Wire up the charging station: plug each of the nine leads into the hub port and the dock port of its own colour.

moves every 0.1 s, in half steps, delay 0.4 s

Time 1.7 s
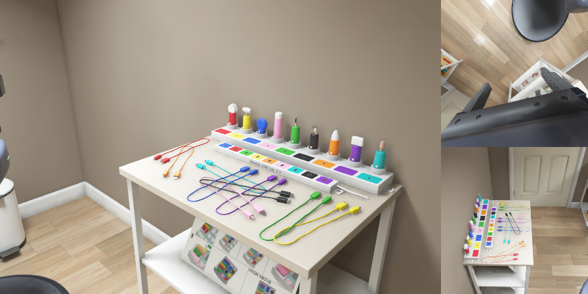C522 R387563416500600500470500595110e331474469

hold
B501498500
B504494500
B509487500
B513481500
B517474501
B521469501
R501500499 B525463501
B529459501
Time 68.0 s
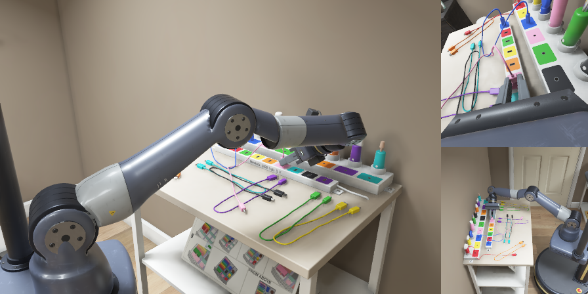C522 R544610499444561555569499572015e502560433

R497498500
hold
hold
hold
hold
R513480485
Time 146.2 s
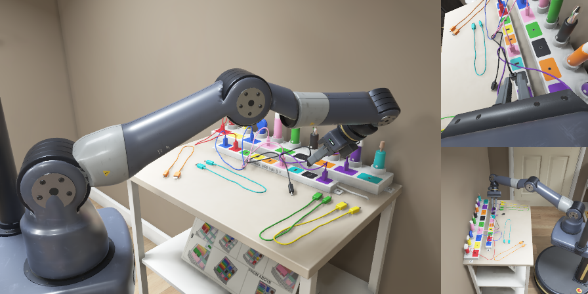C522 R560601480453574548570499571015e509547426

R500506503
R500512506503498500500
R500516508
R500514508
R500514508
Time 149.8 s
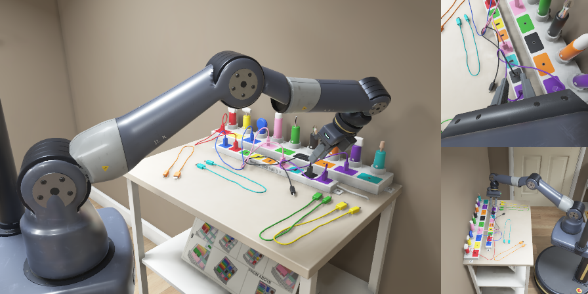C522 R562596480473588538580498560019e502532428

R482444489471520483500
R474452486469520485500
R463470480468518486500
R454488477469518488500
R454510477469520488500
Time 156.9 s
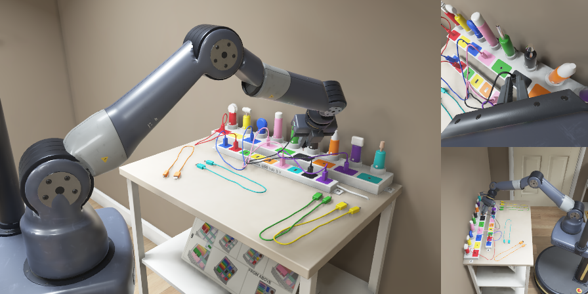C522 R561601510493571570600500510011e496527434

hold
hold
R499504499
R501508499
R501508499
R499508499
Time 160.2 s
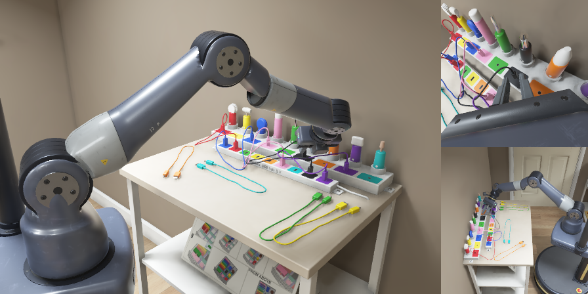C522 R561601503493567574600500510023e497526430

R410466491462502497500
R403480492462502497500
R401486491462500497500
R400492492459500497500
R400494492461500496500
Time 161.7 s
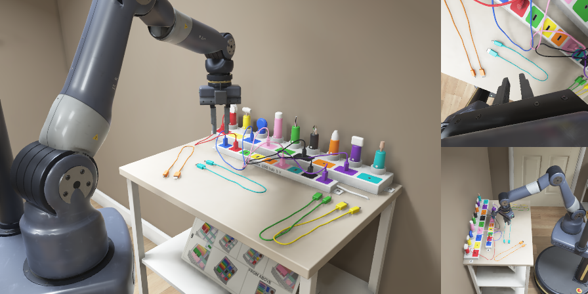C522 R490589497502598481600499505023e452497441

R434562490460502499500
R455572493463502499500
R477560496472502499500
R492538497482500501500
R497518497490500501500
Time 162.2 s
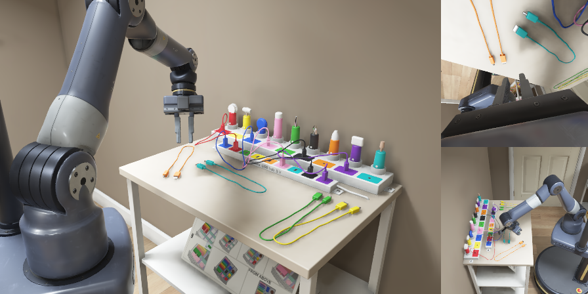C522 R469600495503584446600499504023e445506456

R499508499
hold
R500500497500500500500
hold
hold
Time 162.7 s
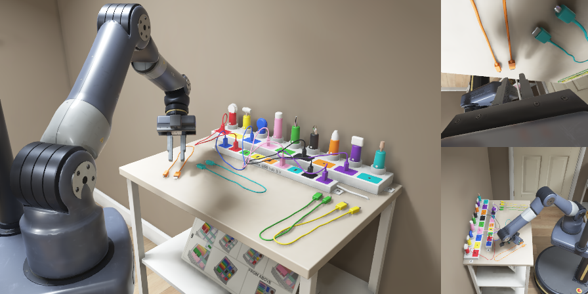C522 R467608495502577436600500503023e446516466

R500498500
hold
R500502497
R500520492
R501536486
R500538489
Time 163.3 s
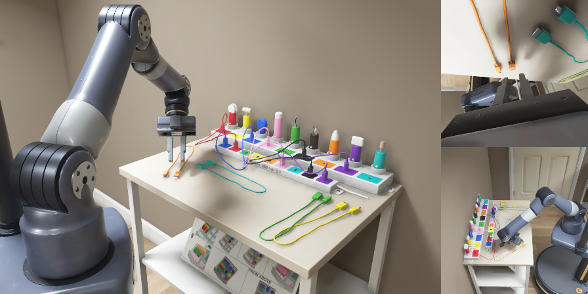C522 R467608495502577436600500503023e446516466

R500530494
R500520497
R499512499
hold
hold
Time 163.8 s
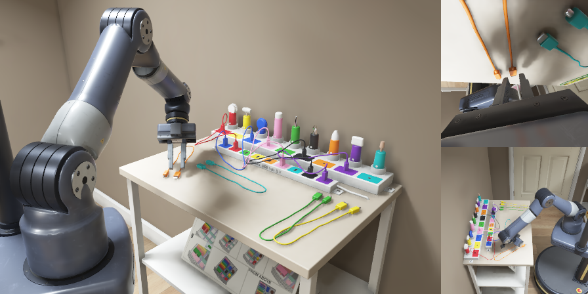C522 R467616494502577436600500503023e447519468

R501498499500500500477
hold
hold
hold
hold
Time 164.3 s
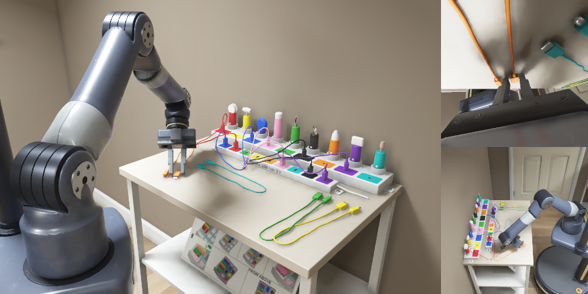C522 R467618494502577436600500503023e447520469

R499494499
R499486499
R499476499
R500472497
R500480497
hold
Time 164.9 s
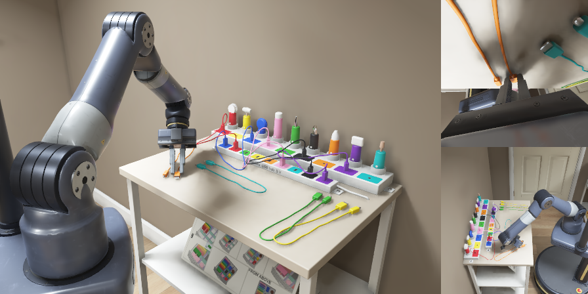C522 R467616494502577436600500503015e447519469

hold
hold
R501488499503498500500
R503472500507496499500
R511454500517492501500
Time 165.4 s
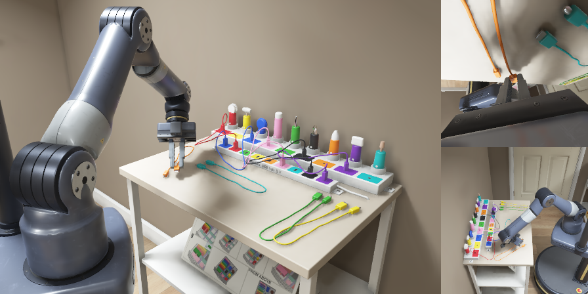C522 R467613494502577436600500503015e446517467

R520444501527488502500
R532440503531486504500
R539442504532484505500
R547450503532484505500
R552456501532484505500
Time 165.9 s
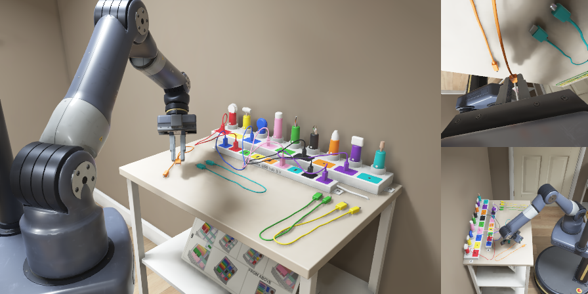C522 R469604494505584445600500509015e445509459

R558462498532484505500
R561470495531484507500
R564478495532484508500
R565484494532484511500
R568490494532484511500
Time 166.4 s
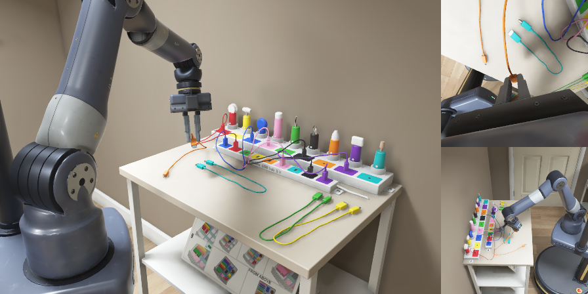C522 R482591495507596474597500524015e447496443

R568494497529484511500
R568496500531484512500
R569498504532484514500
R569500510531484515500
R566502515529484514500
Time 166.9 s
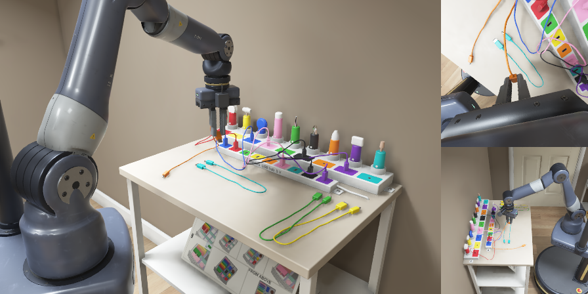C522 R500588494499600503592500538015e454494433

R563506521528484515500
R560508523528484518500
R558514528529484519500
R554520529528484518500
R548532529528484518500
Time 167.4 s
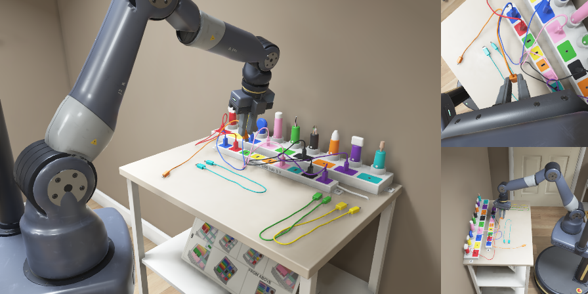C522 R518588497483594529586500552015e468500432

R540542526528486521500
R529550519526486522500
R518554513525484521500
R507544507519488518500
R500526500512492513500
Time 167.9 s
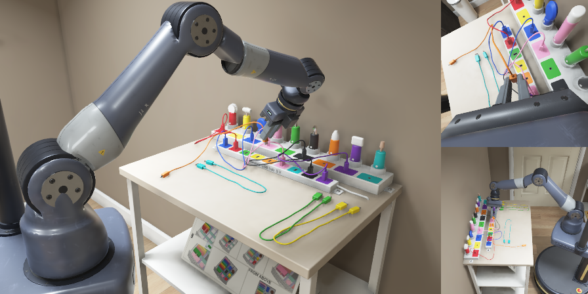C522 R534597506459577548576500565015e488519437

R499512499
R499506499503498503500
hold
hold
hold
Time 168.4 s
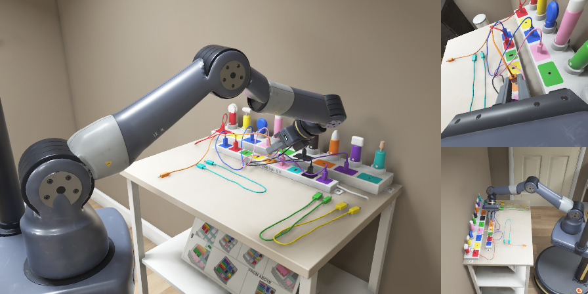C522 R535605507446565553570500572015e499536439

R499502499
R499508499501500501500
R499510499
R499508499
R499508499
R499512499
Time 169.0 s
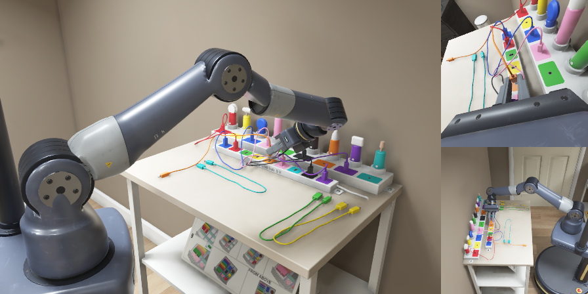C522 R535606507445564553570500572015e499537439

R499518499
R499524499
R499532499
R497538500
R496530498
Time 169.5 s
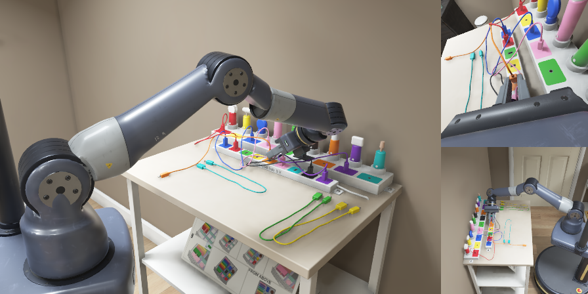C522 R536608507445564554570500572015e500539439

hold
hold
R496514498
R497500500494500497512
R497498500
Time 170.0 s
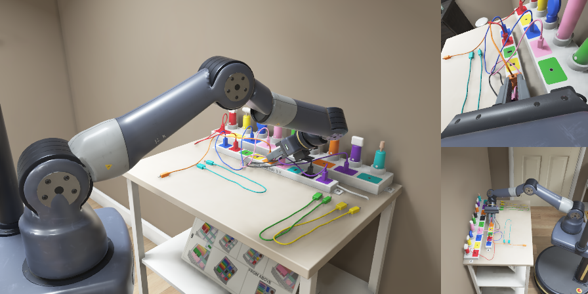C522 R536610507444562555570499572015e501541439

hold
R497496497
hold
hold
hold
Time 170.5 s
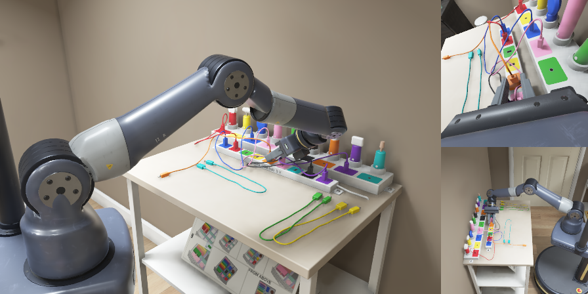C522 R536610508445564554570500572027e500540439

R513482485
R526466473
R524468475499498499500
R510480488497494497500
R503482494492486491500
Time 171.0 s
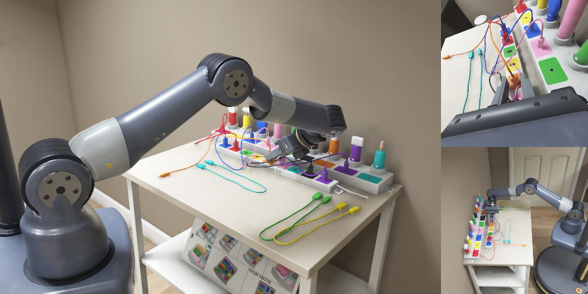C522 R536609507445564554570500572027e500539438

R503476492486478485495
R502470493486472483500
R499470493487470480500
R494470497488470478500
R492470497490470477500
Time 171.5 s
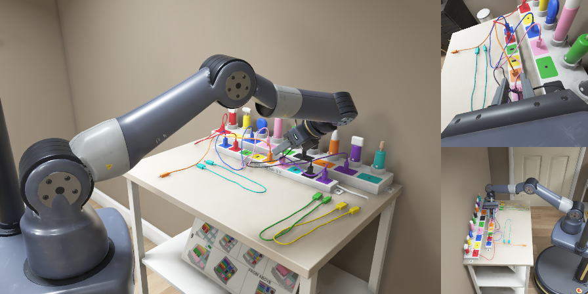C522 R540601503445572542560500580022e501540439

R487472498490470477500
R485474498490470477500
R479478498492470477500
R477480499495470477500
R476482498495470477500
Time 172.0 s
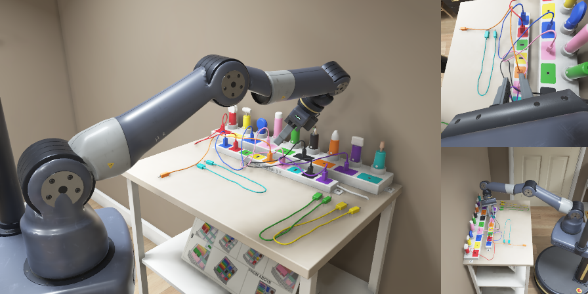C522 R539594502453586518536500593022e497539444

R475486499495468477500
R472486499498468474500
R472488499499470476500
R472490499501470477500
R470494500502468476500
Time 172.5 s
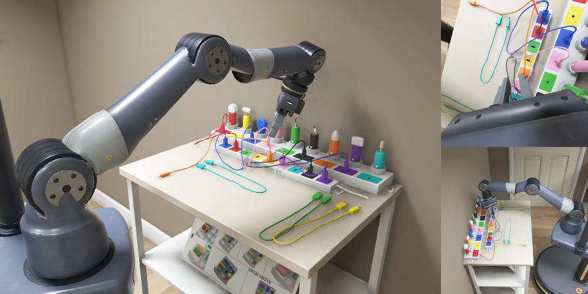C522 R533590502468595503510500599022e487527448

R469494499504470477500
R469494499504470477500
R472496499505468479500
R470496500508468479500
R470496500509468481500
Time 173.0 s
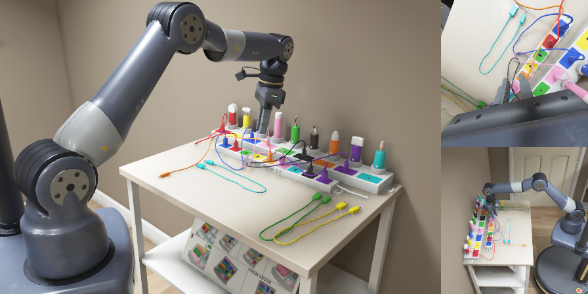C522 R525588503491600498479500598022e474512446

R469496499509468481500
R472496499511468482500
R470496500512468483500
R470498500510466485500
R472498499510466485500
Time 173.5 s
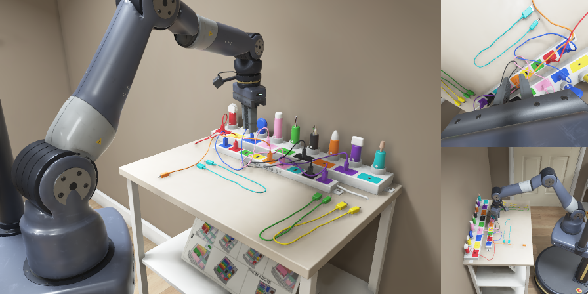C522 R517588503510599506451500587022e462501441

R472498499512466486500
R469498499515466489500
R469498499515466489500
R472498499515466489500
R472500499514466492500
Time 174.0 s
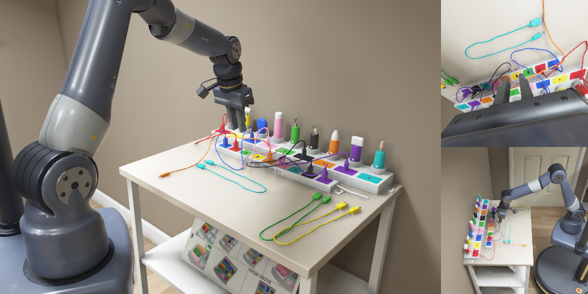C522 R509588504520596521426500567022e453494433

R472500499514466495500
R472500499514464495500
R472500499514464495500
R472504499514464495500
R473504500513464496500
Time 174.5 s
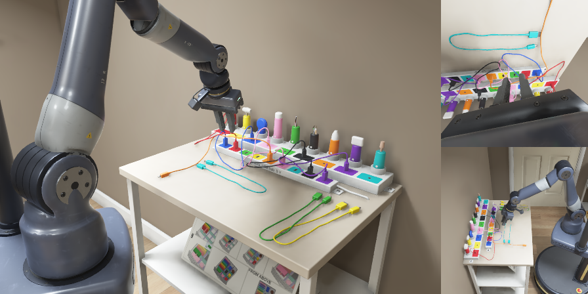C522 R502588504518591538410500543022e448489427

R473506500511464498500
R472508499513462499500
R475512499513462502500
R477516499511464500500
R479518501511462500500
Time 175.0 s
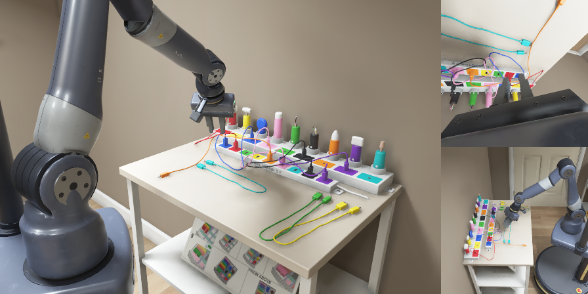C522 R494590505504584554400500507022e448488424

R480520499511462503500
R485522498511462503500
R487526498508462503500
R490528498508462503500
R493528498510462505500
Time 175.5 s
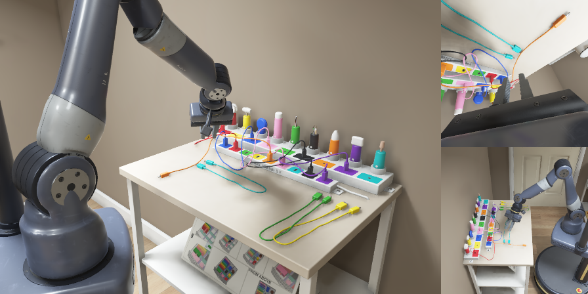C522 R488594505483577561404500473022e454491426

R494526497508462506500
R497526497507464505500
R499518499506472503500
R499510499504480504500
R499504499
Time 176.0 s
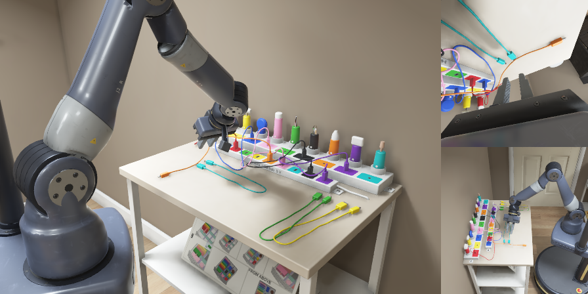C522 R486601505461572557417500444022e465499433

R499502499500496500500
hold
hold
R500498497
hold
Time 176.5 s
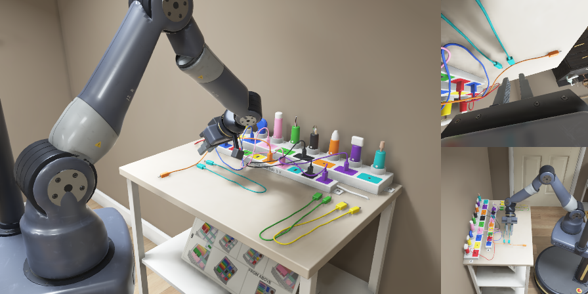C522 R486604505450570552428500431022e471504437

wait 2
R488534511501498501500
R479564519
R484560515501498499500
R494534503
R500518497
R500510497
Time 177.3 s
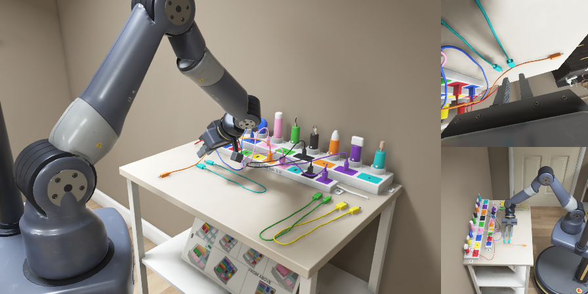C522 R484611508449569552428500430022e473508441

R499506499
hold
hold
R500496497500500500478
hold
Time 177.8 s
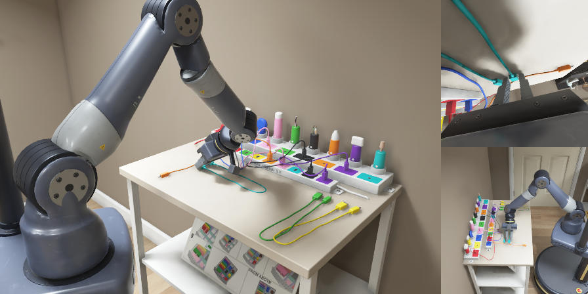C522 R483617508450569552429501430022e475511443

R499498499
hold
R499498499
R500492497
R500486497
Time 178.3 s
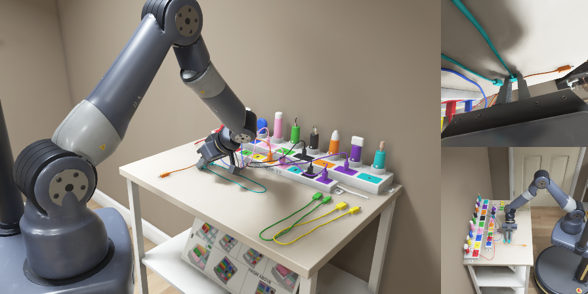C522 R483617508450569552429501430015e475511443

R499478499
R499472499
R499478499
hold
hold
hold
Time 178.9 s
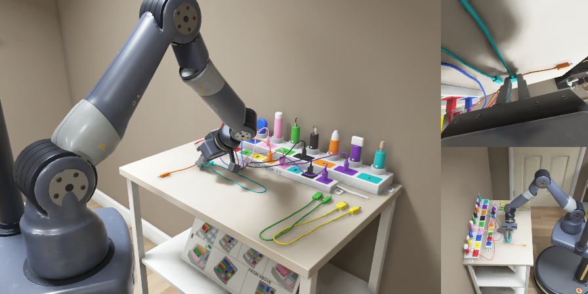C522 R483613508450569552429501430015e473509442

R503484497499500499500
R507464496496500496500
R519444494488500487500
R532430490477500478500
R545428480473500474500
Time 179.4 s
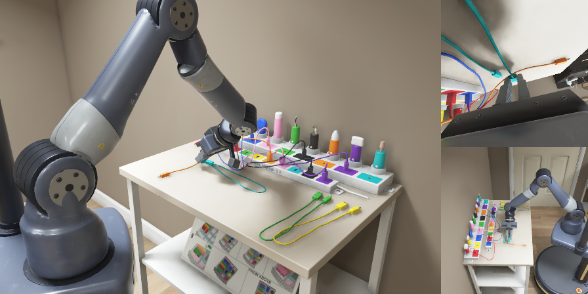C522 R484610508450570551429500430015e472507441

R555436474473500471500
R561450463473500471500
R564462454471498472500
R566472444471500472500
R564480443471500472500
